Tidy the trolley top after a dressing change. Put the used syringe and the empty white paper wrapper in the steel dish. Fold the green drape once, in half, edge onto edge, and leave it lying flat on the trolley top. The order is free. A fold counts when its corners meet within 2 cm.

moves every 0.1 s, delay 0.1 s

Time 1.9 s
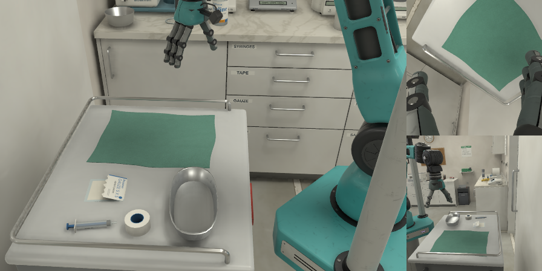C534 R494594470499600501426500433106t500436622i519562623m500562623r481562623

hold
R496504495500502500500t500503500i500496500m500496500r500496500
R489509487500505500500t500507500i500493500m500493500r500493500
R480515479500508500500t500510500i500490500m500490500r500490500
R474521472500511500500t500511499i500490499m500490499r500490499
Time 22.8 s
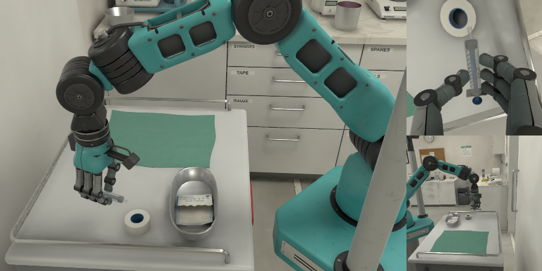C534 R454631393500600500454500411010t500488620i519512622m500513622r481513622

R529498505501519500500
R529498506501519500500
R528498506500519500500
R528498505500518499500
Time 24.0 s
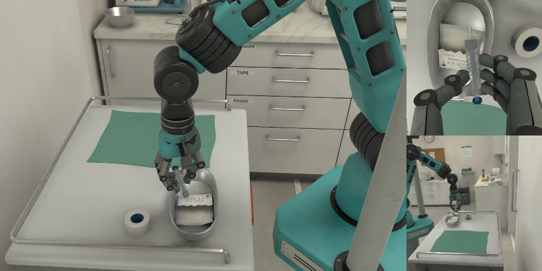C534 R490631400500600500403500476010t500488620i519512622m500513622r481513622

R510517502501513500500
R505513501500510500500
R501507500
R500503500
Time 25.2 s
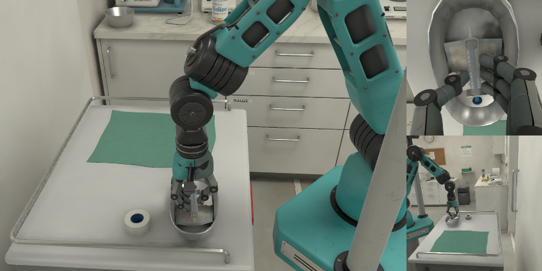C534 R495644399500600500400500497010t500488620i519512622m500513622r481513622

hold
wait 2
R500501500
R500503500
R500505500
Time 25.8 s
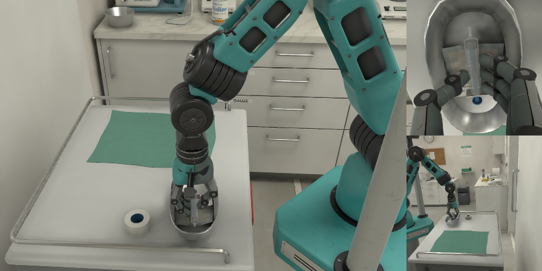C534 R495646398500600500400500497010t500488620i519512622m500513622r481513622

R500506500
R500506500
R500500500
hold
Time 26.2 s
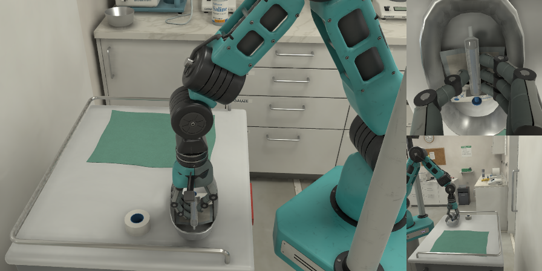C534 R495647398500600500400500497010t500487620i519512622m500513622r481512621

hold
hold
hold
hold
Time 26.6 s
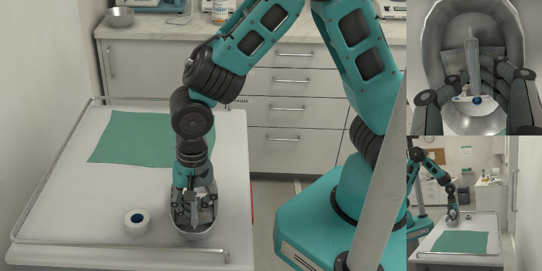C534 R495647398500600500400500497010t500487620i519512622m500513622r481513622

Rt500513494
Rt500506498i500496499m500496499r500496499
Rt500499500i500501500m500501500r500501500
hold
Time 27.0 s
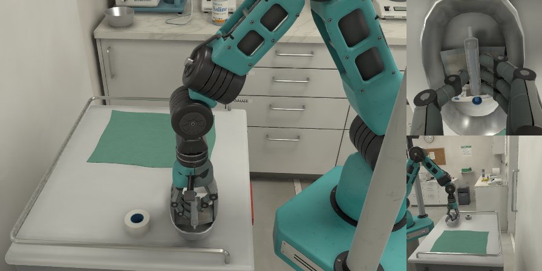C534 R495647398500600500400500497011t500487621i519512622m500513622r481513622

Ri500501500m500501500
Rt500500499i500501500m500501500r500501500
Rt500499500i500502500m500502500r500503500
Rt500496500i500504500m500504500r500505500
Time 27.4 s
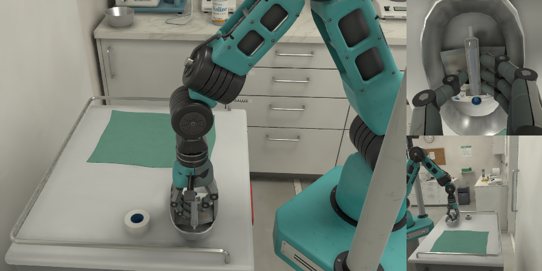C534 R495647398500600500400500497014t500485621i519514623m500514623r481514622

Ri500503500m500503500r500505500
Rt500497500r500503500
Rt500499500r500501500
hold
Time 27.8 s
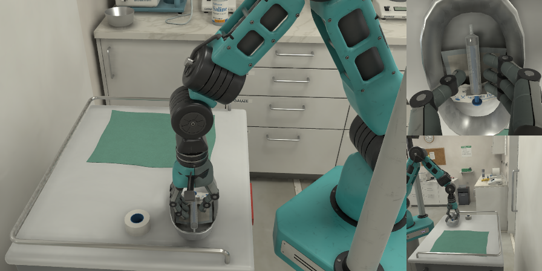C534 R495647398500600500400500497020t500482621i519517623m500517623r481518622

hold
hold
hold
hold
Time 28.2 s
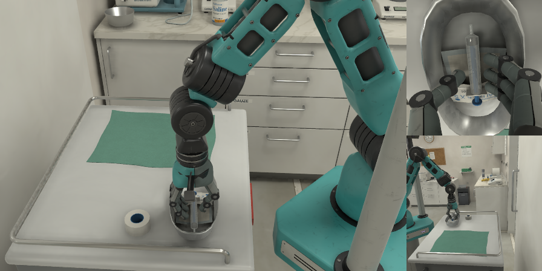C534 R495647398500600500400500497021t500482621i519517623m500517623r481518622

R500488500
R500476501
R498463504t500499500i500501500m500501500r500500501
R493458508t500498501i500502500m500502500
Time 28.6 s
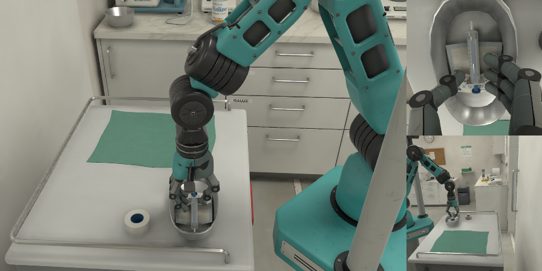C534 R495641399500600500400500497021t500482621i519517623m500517623r481518622

R484463520500501500500r500501501
R475475531
R470488539500501500500t500498500
R468497541500501500500
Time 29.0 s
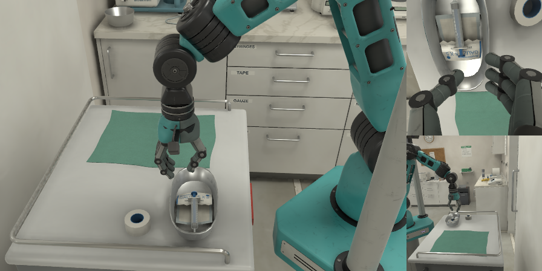C534 R487627408500600500400500498024t500480622i519519623m500519623r481519623

R467502542500502500500t500499500
R467503542
R466503543500502501500
R467503542
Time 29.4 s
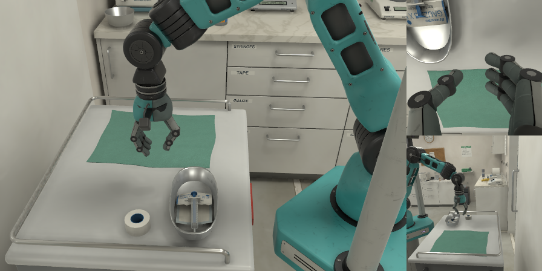C534 R474627424500600500400500500025t500479621i519519623m500519623r481519623

R467503543501501500500
R467502542501501500500
R467503542500502500500
R468506542
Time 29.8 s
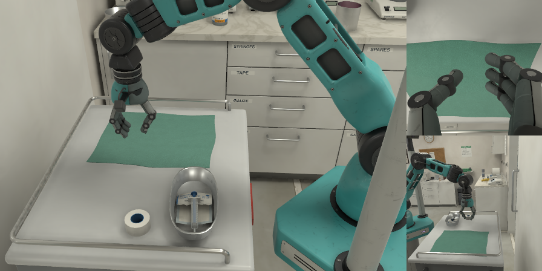C534 R458628444500600500400500502025t500479622i519519623m500519623r481519623

R468511541500502501500
R469516540
R470521538
R473524535501501500500
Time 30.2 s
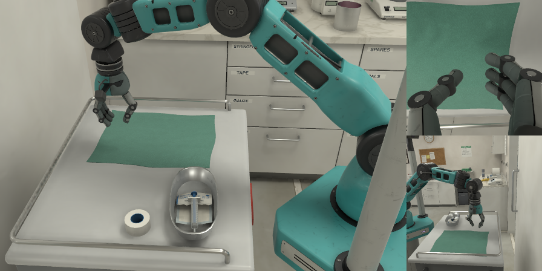C534 R445633461500600499400500505025t500479622i519519623m500519623r481519623

R478522527501502500500
R484517520
R491509511
hold
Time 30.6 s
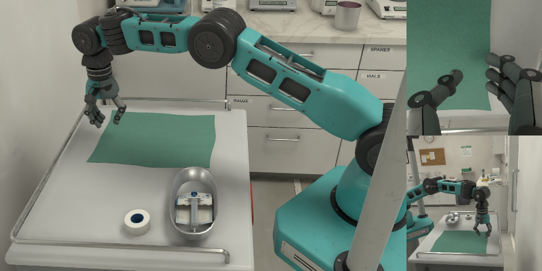C534 R437642472500600500400500506025t500479622i519519623m500519623r481519623

R499500500
hold
hold
R499508500
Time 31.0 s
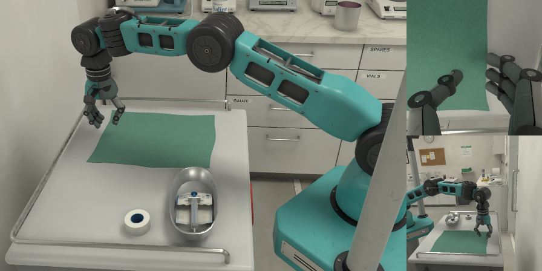C534 R436642472500600500400500506025t500479622i519519623m500519623r481519623

R498517501
R497521501
R497518501
R499512501
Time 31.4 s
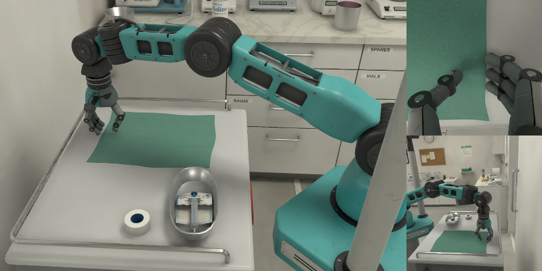C534 R435648473500600500400500506025t500479622i519519623m500519623r481519623

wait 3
R500501500
R500503500
hold
hold
Rt500503500i500497500m500498500r500497500
R499503500499500499500t500504500i500496500m500496500r500495500
R499503500499500498500i500496500
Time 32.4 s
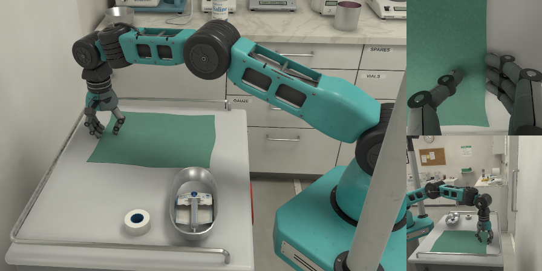C534 R435650473500600500400500506025t500480621i519519623m500519623r481519623

Rt500504500i500496500m500496500r500496500
R501504500t500504500i500496500m500496500r500496500
Rt500504500i500496500m500496500r500496500
Rt500504500i500496500m500496500
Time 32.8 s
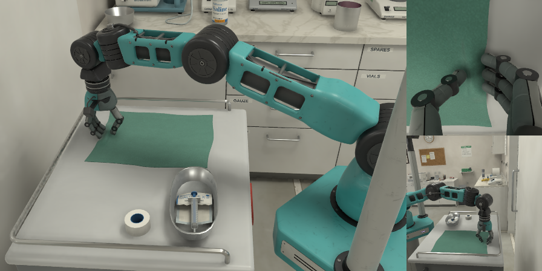C534 R435650473501600500400501506016t500484621i519514623m500515623r481515623

Rt500504501i500496501m500496501r500496501
R501505500i500496501m500496501
Rt500504500i500497500r500496500
R501505499t500503499m500498499r500498499
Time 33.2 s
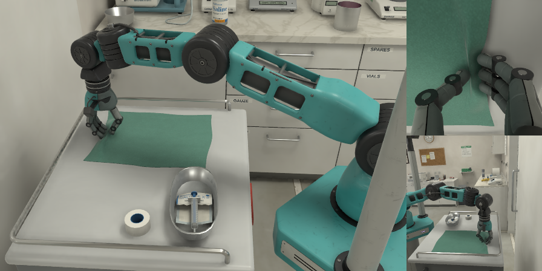C534 R435650473501600500400501506008t500488622i519510623m500511623r481511623

Rt500507498i500496499m500496499r500496499
Rt500508496i500495498m500495498r500496498
Rt500507497
hold
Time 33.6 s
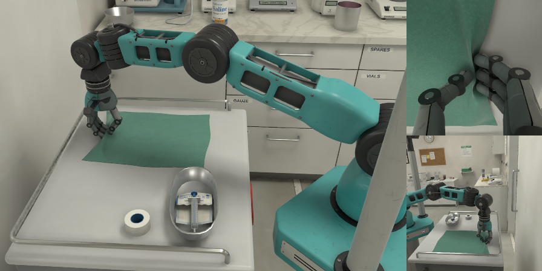C534 R435650473501600500400501506001t500493620i519507622m500508622r481507622

Rr500499500
Rt500505499m500499501
hold
hold
Rm500499500
R500504500
hold
Rm500499500
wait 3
R502499500501500505500
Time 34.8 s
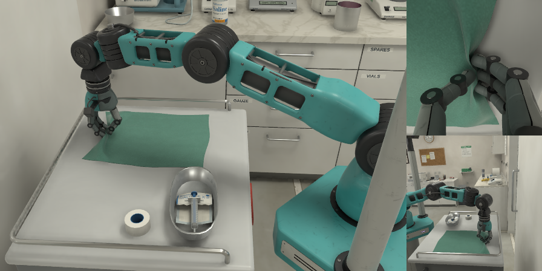C534 R435650473501600500400501506000t500494620i519504621m500509622r481505622

R504497500501500510500
R506494500501500515500m500499500
R506493500501500518500
R507491499501500520500
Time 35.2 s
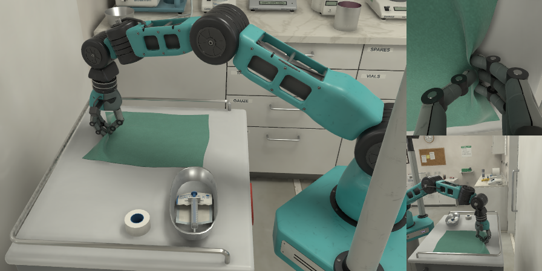C534 R436649473489599501401489506000t500495620i519504621m500510623r481505622

R507493499501500520500t500502499
R507493499501500520500
R507494499501500519500
R508494499501500520500
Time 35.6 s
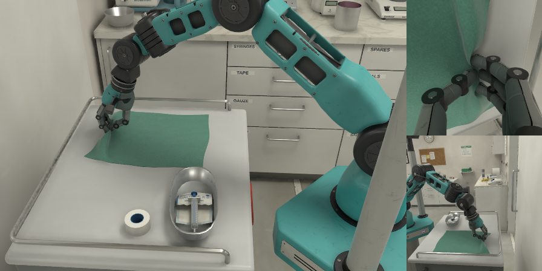C534 R438646473461592502408461506000t500496620i519504621m500511623r481505621

R508494499501500520500
R510494500502500520500
R512495500502500520500
R520496498501500520500
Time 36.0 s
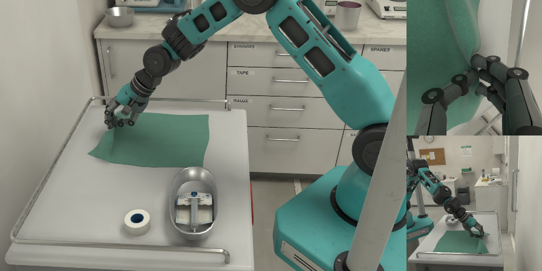C534 R442643472436577504423436505000t500496620i519504621m500511623r481505621

R528496498501500519500
R529497498501500516500
R525498498501500512500
R515499499500500507500
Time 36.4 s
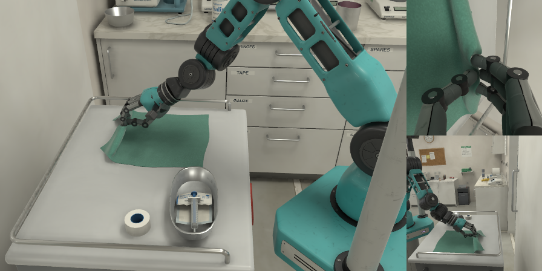C534 R450642472420560505441420504000t500496620i519504621m500511623r481505621

hold
hold
hold
R500500500
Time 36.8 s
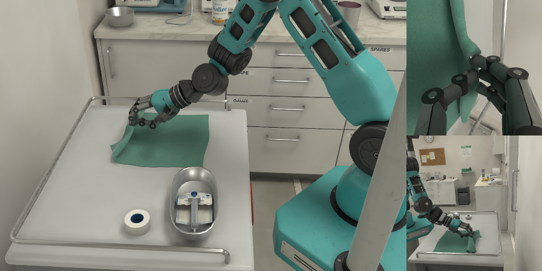C534 R455641471415552505448415503000t500496620i519504621m500511623r481505621

R501500500
R510500499500500501500
R521500498500500502500
R530500498500500503500
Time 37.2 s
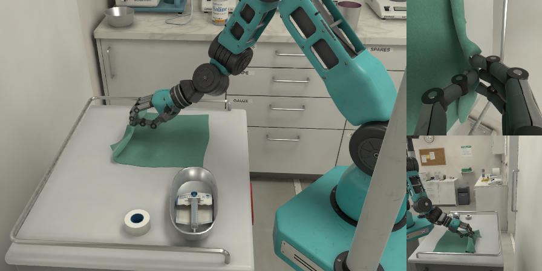C534 R457641471415552505448415503000t500496620i519504621m500511623r481505621

R534501497501500504500
R532500498501500504500
R525501498500500503500
R515501499
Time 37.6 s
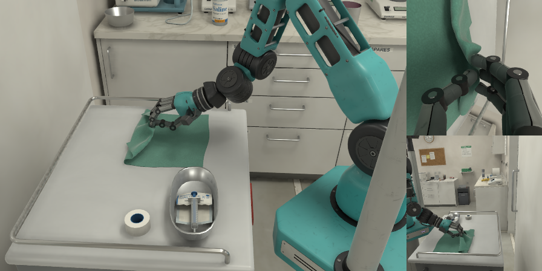C534 R470641470412548505452412503000t500496620i519504621m500511623r481505621

hold
hold
hold
R509496499
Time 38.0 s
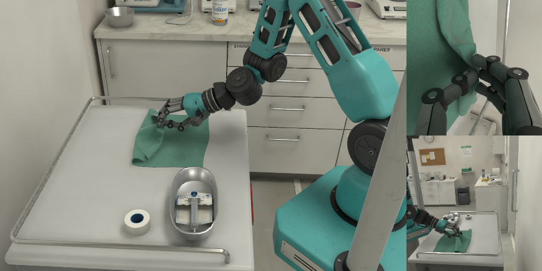C534 R474641470412547505453412503000t500496620i519504621m500511623r481505621

R520493498500500499500
R529495498500500497500
R530500497499500495500
R527504497499500494500
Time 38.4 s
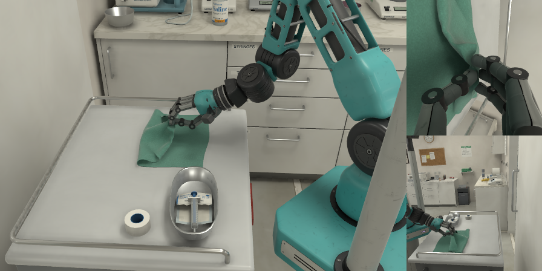C534 R483640469413549505451413503000t500496620i519504621m500511623r481505621

R521507497500500495500
R512505499500500497500
hold
hold
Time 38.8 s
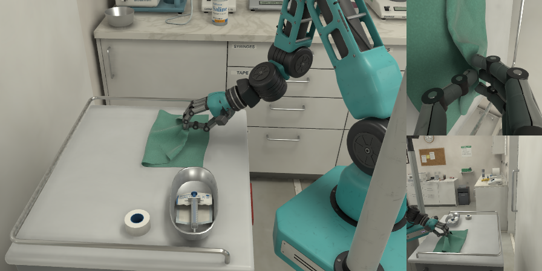C534 R490642469416554505446416504000t500496620i519504621m500511623r481505621

R500500500
hold
R500501500497503498500
R500503500492506496500
R500504500489509494500
R500504500488510493500
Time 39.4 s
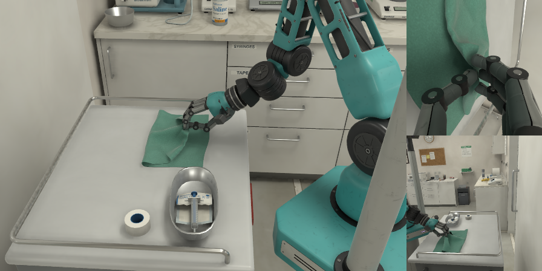C534 R491642469418557506444418510000t500496620i519504621m500511623r481505621

R500504500488511493500
R500504500487511493500
R500504500487511494500
R501504500487510494500
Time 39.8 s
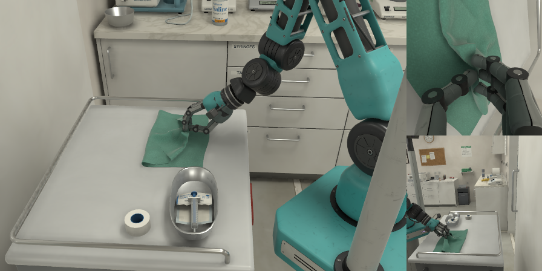C534 R491644469425566506440428533000t500496620i519504621m500511623r481505621

R500504500488510493500
R500504500489509494500
R500503499493506496500
hold
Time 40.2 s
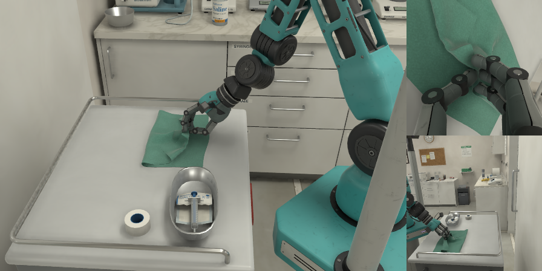C534 R491646469432573504440441554000t500496620i519504621m500511623r481505621

R500500500
hold
Rt500495502i500504502m500498500r500503502
Rt500489502i500508502m500502500r500507502
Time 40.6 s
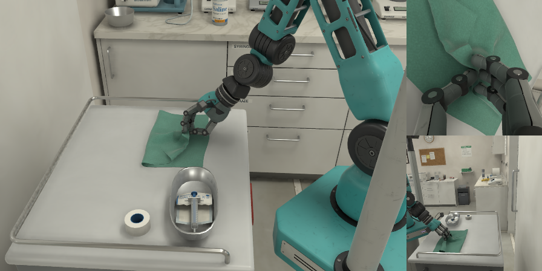C534 R491647469433574504440443556000t500496620i519504621m500511623r481505622

Rt500483502i500511501m500506499r500510501
Rt500488501r500509500
Rt500494500i500506500m500505500r500506500
hold
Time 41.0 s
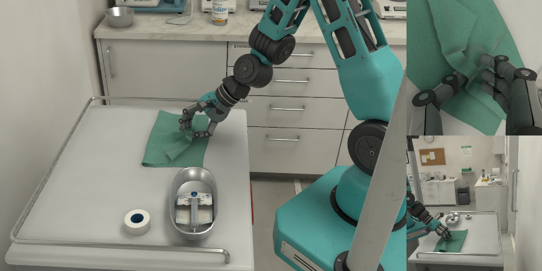C534 R491647469433574504440443556017t500483622i519514623m500515623r481514623

hold
hold
hold
hold
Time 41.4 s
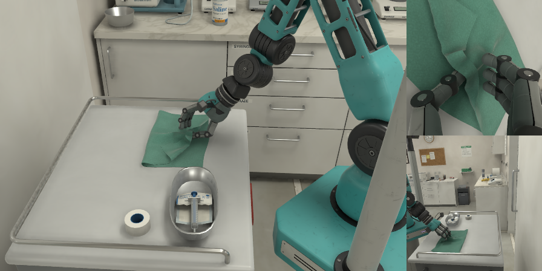C534 R491647469433574504440443556019t500482622i519516623m500516623r481516623

hold
R504495500501497498500
R510488499503493496500
R513481499505489494500
R512479499507486492500
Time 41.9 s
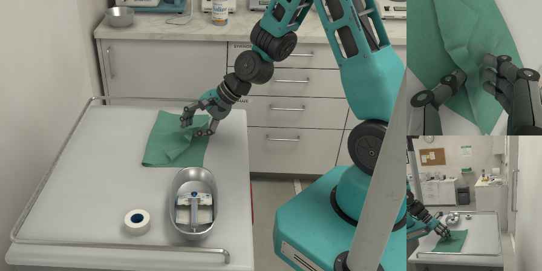C534 R492645468434575503438443554019t500482622i519516623m500516623r481516623

R508479499508485491500
R504481498507486491500
R502484499506488492500
R501487499505489494500
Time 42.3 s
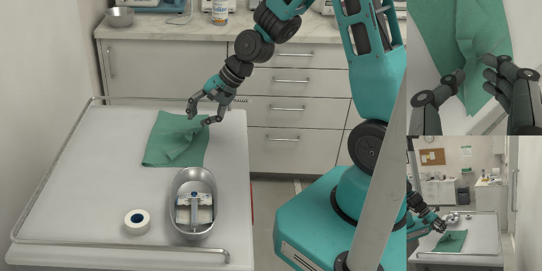C534 R497636468445583499421448532019t500482622i519516623m500516623r481516623

R501492499503493496500
hold
R500500500
hold
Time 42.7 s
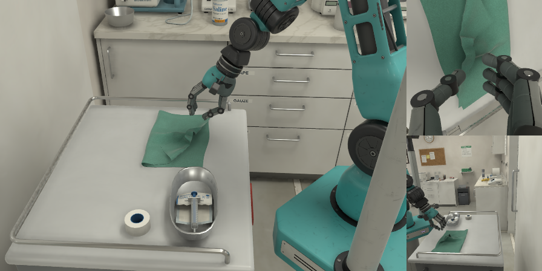C534 R497632467450587498415452521019t500482622i519516623m500516623r481516623

Rt500499500i500501500m500501500r500501500
R498501501500500497500t500495500i500505500m500504500r500505500
R496501502500501492500t500492500i500508500m500508500r500508500
R494502503500502487500t500489500i500511500m500511500r500511500
R493503504499502484500t500488500i500512500m500512500r500512500
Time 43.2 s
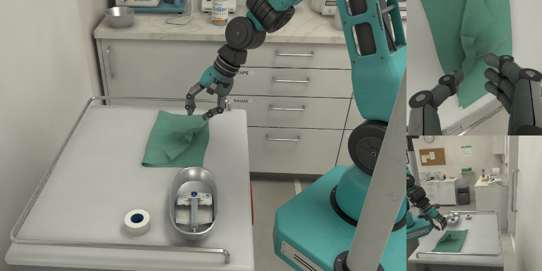C534 R496632468455589498413456521025t500479622i519519623m500519623r481520623

R492504504499502482500t500487500i500512500m500512500r500512500
R492503504499503482500t500489500i500511500m500511500r500511500
R492503504498503482500t500492500
R492503505498503481500m500504500r500504500
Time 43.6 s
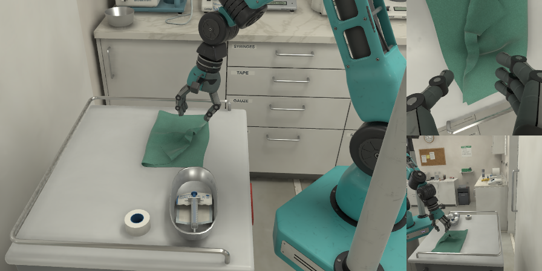C534 R494634469478597498405479525051t500467622i519532623m500533623r481533623

R492504505498504481500
R491504504497504482500
R491504504497504482500
R492504505497504482500
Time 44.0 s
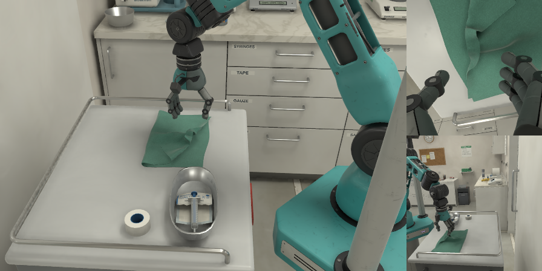C534 R491635471504600495405506530059t500463622i519536623m500536623r481536623

R493504503497503485500
R494503503497503488500
R496502501498502493500
R499501501499501497500
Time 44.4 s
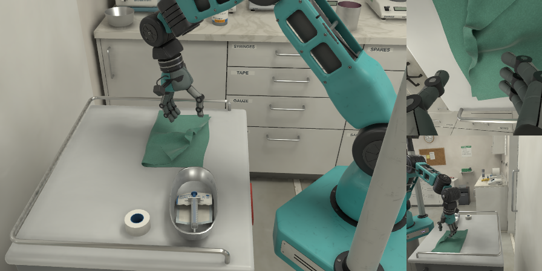C534 R488637472526596490410528534059t500462622i519537623m500536623r481536623

hold
hold
hold
R502508497500499500500
R504516494500498500500
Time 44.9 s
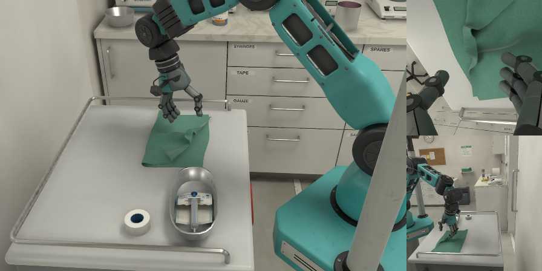C534 R488637473528595488411531535059t500462622i519537623m500536623r481536623

R506519492500497500500
R508517491500497500500
R514512492500497500500
R518506493500497500500
